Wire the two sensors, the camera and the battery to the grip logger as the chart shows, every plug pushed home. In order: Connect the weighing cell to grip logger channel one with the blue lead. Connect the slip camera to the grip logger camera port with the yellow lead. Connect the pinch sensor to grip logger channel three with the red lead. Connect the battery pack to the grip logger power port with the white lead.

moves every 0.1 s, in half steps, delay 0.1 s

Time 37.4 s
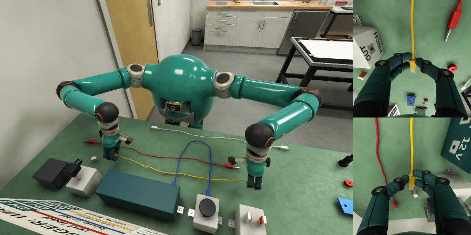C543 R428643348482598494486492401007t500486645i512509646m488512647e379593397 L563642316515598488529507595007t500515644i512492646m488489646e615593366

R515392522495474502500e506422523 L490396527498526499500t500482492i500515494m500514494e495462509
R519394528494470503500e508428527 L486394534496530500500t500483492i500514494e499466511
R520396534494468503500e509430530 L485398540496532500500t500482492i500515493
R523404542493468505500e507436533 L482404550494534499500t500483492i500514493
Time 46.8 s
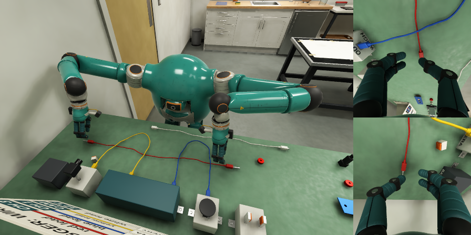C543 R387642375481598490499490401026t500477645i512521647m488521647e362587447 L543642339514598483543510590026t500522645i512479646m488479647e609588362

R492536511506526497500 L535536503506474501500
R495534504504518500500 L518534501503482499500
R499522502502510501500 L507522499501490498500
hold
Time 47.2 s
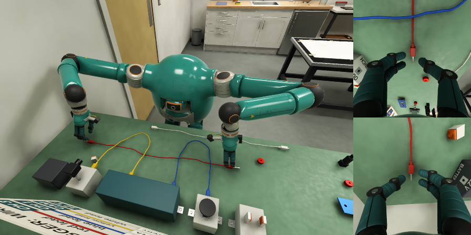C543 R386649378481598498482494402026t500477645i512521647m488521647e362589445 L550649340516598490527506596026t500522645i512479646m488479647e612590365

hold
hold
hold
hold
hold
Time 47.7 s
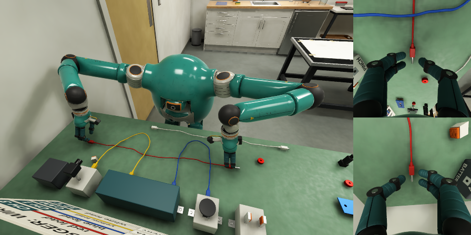C543 R386649378481598498481494402026t500477645i512521647m488521647e362589445 L550649339516598490526506596026t500522645i512479646m488479647e612590364

R501526498 L496524500499500502500e496498498
R502550496500498500500 L491548500e493506492
R501556498e498506492 L493552501e494520490
R501544498 L497544501e498516492
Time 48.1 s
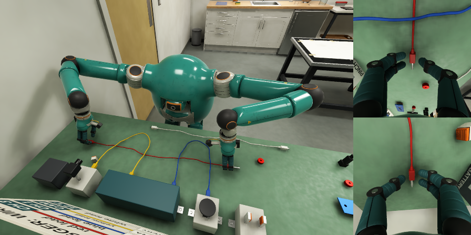C543 R386658377481598498482494402026t500477645i512521647m488521647e362590444 L548657339516598489526506596026t500522645i512479646m488479647e611592363

R503524499 L500524500e497506496
L500508500e503506499
Le500502500
hold
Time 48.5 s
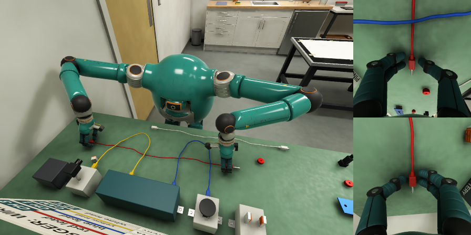C543 R386660377481598497482494402025t500479645i512521647m488521647e362590443 L548660339516598489526506596025t500521645i512479646m488479647e611592363

Rt500499501 Lt500502501
Rt500502501i500496500m500496500 Lt500498501i500503501m500505500
Rt500503501i500495500m500495500 Lt500497501i500504501m500506500
Rt500504501i500495500m500495500 Li500505500m500506499
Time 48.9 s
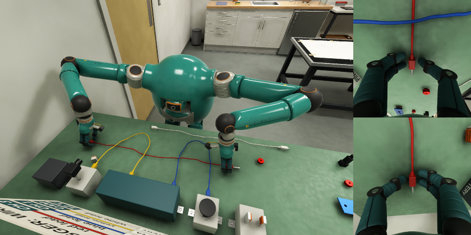C543 R386660378481598498482494402021t500480645i512518647m488519647e362591443 L548659340516598489526507596023t500521645i512479647m488482647e611592363

Rt500504500i500495500m500495500 Lt500495500i500506500m500506500
Rt500505500i500495500m500495500 Lt500495500i500507500m500506500
Rt500506500i500495500m500495500 Lt500495500i500506500m500505500
R499506497i500495500m500495500 Li500506500m500506500
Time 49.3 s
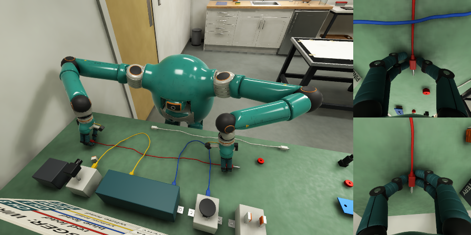C543 R386660377481598498482494402012t500484646i512513647m488513647e362591443 L548659339515598489526507596014t500517646i512483647m488488647e611592363

Rt500500499i500495500m500499500 Lt500500499i500507499m500501499
Ri500494500 Lm500500499
Rt500507498i500496498m500495498 Li500507499
Rt500518494i500491496m500487495
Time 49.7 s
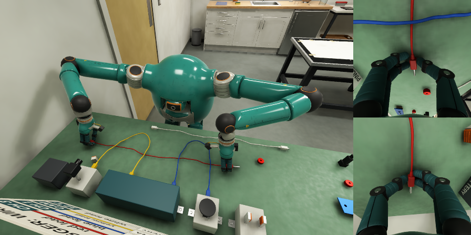C543 R386660377481598497482493402010t500484645i512509647m488512647e362591443 L548660339515598488526508596014t500517645i512486647m488488647e611592363

Rt500526488i500484492m500481491 Lt500500501
Rt500526486i500481490m500479490 Li500506500
Lt500501500
Li500506500
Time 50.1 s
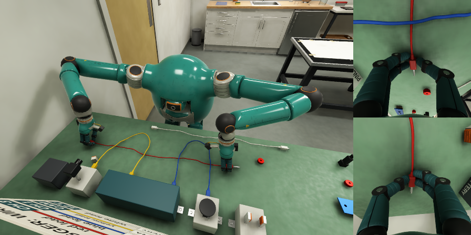C543 R386660377481598497482493402006t500487645i512510646m488512647e362591444 L548659339515598488526508596012t500517646i512488647m488488647e611592363

Li500506500
Li500507499
Li500507499
Lt500495499i500506498m500504499
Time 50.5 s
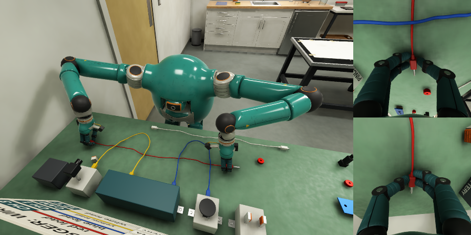C543 R386660377481598497482493402006t500487645i512510646m488512647e362591444 L548659339515598488526508596013t500518645i512490647m488488647e611592363

Lt500485494i500513494m500512495
Lt500477489i500519491m500518492
Lt500476487i500520490m500520490
R499502502 L503506504m500519491
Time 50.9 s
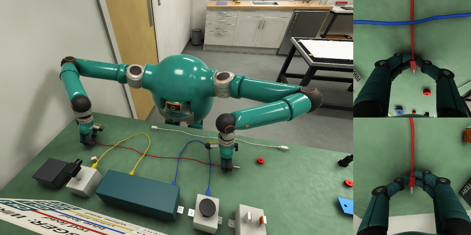C543 R386660377481598497482493402006t500487645i512510646m488512647e362591444 L548660339515598488526508596007t500515644i512492646m488490646e611592363

R502494501 L503498504
R502484501 L501486503t500477489
R503472499t500522488i500483492m500480491 L499472502t500480490i500518492m500518492
R503468499t500517492i500487494m500484493 L497468501t500485493i500514494m500514494
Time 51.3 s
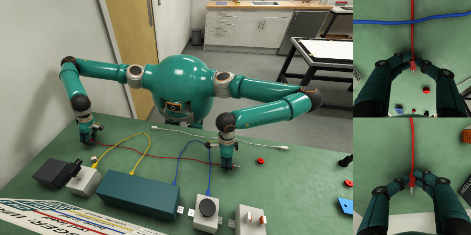C543 R386657377481598497482494402006t500487645i512510646m488512647e362590444 L548657340516598489526506596007t500515644i512492646m488490646e611591363

R502478501 L498478499
hold
hold
hold
R502472501498496499500 L499472502500506500500
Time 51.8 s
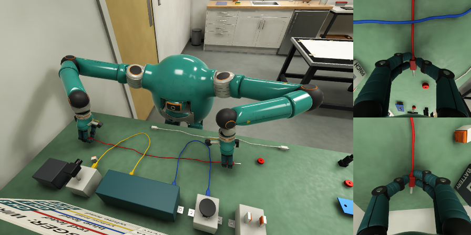C543 R387654377481598497482494402007t500487645i512510646m488512647e362589444 L548654340516598489526506596007t500515644i512492646m488489646e611590363

R504440502498490499500 L498440504499510502500
R506414506496486500500 L497414510496514503500
R509400509496484500500 L498402512495518502500
R510392515495480502500 L496394516494520503500
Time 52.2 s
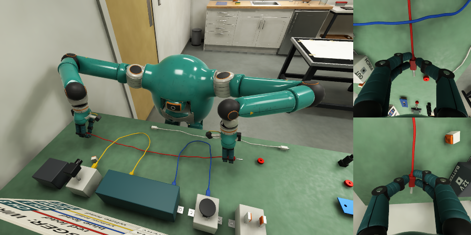C543 R388640378481598493490491401007t500487645i512510646m488512647e363586448 L547639341513598486535509593007t500515644i512492646m488489646e612585366

R513392518492478502500t500520490i500485493m500482492 L494394520492522502500t500482492i500516493m500516493
R519394524492476502500t500522488i500483492m500481491 L493394526490526501500t500479490i500518491m500518492
R523398528491474504500t500525487i500481491m500479490 L492396532490528501500t500477488i500520490m500520490e498468512
R527402535488472505500 L492402536487530500500i500519490e494466511
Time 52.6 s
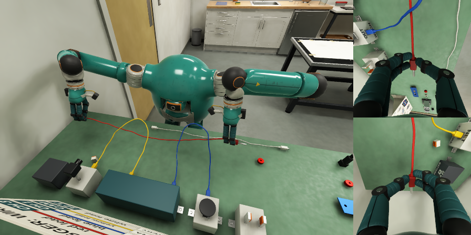C543 R391616382482597484507485401007t500487645i512510646m488512647e364583452 L546616346508597477551516585007t500515644i512492646m488490646e612579370

R530408541487470507500 L492408544485532499500e493468510
R534420546486468509500 L492420548485532499500m500519491
R537432545485468510500 L492432548485532499500
R543446539485468510500 L496446541483534498500
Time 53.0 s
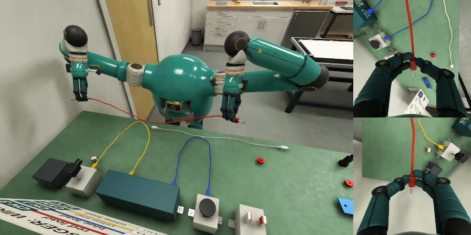C543 R398596391481593469531476408006t500487645i512510646m488512647e365581455 L544596355501593464569525567007t500515644i512493646m488490646e611573372

R551458527488468509500 L504458531484534496500
R561470513490468510500 L514472517486534497500t500479490i500517491m500518492
R571482499493468510500e504480446 L521484502488534496500t500484493i500513494m500514494
R581496484493466510500t500522488i500483492m500480491 L529496488489534494500
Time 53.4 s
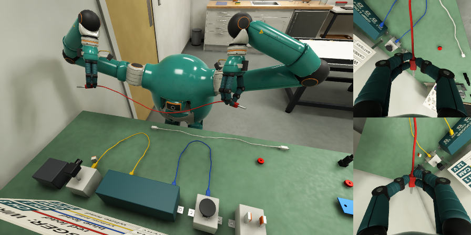C543 R410588396483588456554471421006t500487645i512510646m488512647e365578448 L545588361492588454585530543007t500515644i512493646m488490646e615573377

R588506472494466511500t500517492i500487495m500484494 L534508480490534493500
R589518461497468510500 L539518469490534493500
R589524453497470510500m500484493 L543526462493532492500
R588530450497474510500i500486494e539472407 L546530457493528492500
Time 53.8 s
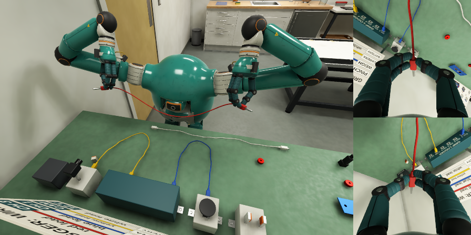C543 R429590389488585449574474438007t500487645i512510646m488513647e371571427 L553590355485585450594528518007t500515644i512492646m488490646e626581392

R585534448498476508500e545472420 L545534454495526493500t500483492i500515493
R581536446500476509500t500520490i500484493m500482492e551480418 L543536453495526493500t500480491i500516492m500517492e522526564
R580538443501476507500t500522489i500482492m500480491 L543540450495526493500t500478489i500518491m500519491e515524549
R578542440501478507500t500524486i500481490m500478489 L541542449496524491500t500477488i500519490
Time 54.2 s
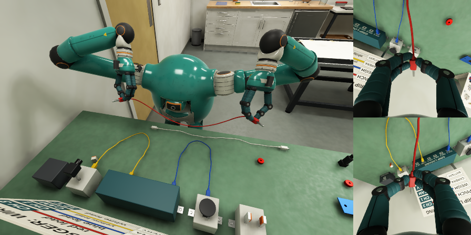C543 R448597377491584447586480454007t500487645i512510646m488512647e382567408 L563598345480584450598522498007t500515644i512493646m488490646e631587406

R573546440502478505500 L537546447498522492500
R569550439504478505500t500524487 L530552448502522492500
R564554437506480506500 L526556448502522492500
R557562435508480502500 L519562449505520491500
